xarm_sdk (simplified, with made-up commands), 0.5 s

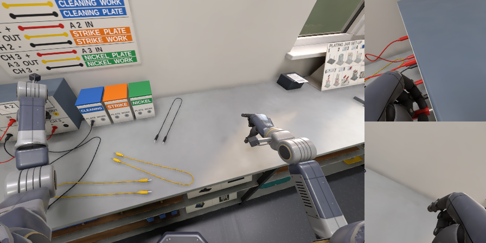R 536 -275 108, 47 15 -87, 88 0 48, 72, tips 15 -12 123, 16 105 124, 6 44 74, -10 40 66, -21 39 60. L 580 631 114, 39 9 -92, 28 -96 3, 0, tips 14 -37 105, 19 -56 107, 7 -45 63, -10 -43 57, -22 -41 51. Base. Head 0 46. Camera 113 1 582, 70 0 -72, 0 -100 0
right.set_servo_cartesian([535.5, -275.3, 107.9, 151.2, -7.5, 94.0])
right.set_gripper_position(636)
right.move_thumb(15.1, -12.3, 123.0)
right.move_index(15.6, 105.5, 123.8)
right.move_middle(6.1, 43.6, 74.2)
right.move_ring(-9.9, 40.5, 66.1)
right.move_little(-21.1, 38.9, 60.1)
left.set_servo_cartesian([579.9, 630.7, 113.7, 178.3, -23.5, 17.2])
left.set_gripper_position(0)
left.move_thumb(13.7, -37.1, 104.6)
left.move_index(19.0, -55.8, 107.1)
left.move_middle(6.7, -45.0, 63.0)
left.move_ring(-9.8, -42.7, 56.5)
left.move_little(-22.1, -41.5, 51.2)
base.move(0.0, 0.0, 0.0)
head.move(0.0, 45.8)

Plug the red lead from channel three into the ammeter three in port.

right.set_servo_cartesian([535.3, -275.4, 108.2, 151.2, -7.6, 94.0])
right.set_gripper_position(631)
right.move_thumb(14.9, -12.0, 123.1)
right.move_index(15.8, 105.6, 124.2)
right.move_middle(6.2, 43.5, 74.7)
right.move_ring(-9.5, 40.5, 66.7)
right.move_little(-20.8, 38.9, 60.0)
left.set_servo_cartesian([579.5, 629.5, 113.8, 177.6, -23.3, 17.3])
left.set_gripper_position(4)
left.move_thumb(19.5, -56.9, 91.9)
left.move_index(23.1, -35.5, 93.0)
left.move_middle(6.7, -45.0, 63.5)
left.move_ring(-10.8, -43.7, 55.5)
left.move_little(-21.5, -41.5, 51.7)
base.move(-0.1, -0.1, 0.0)
head.move(-0.1, 45.9)
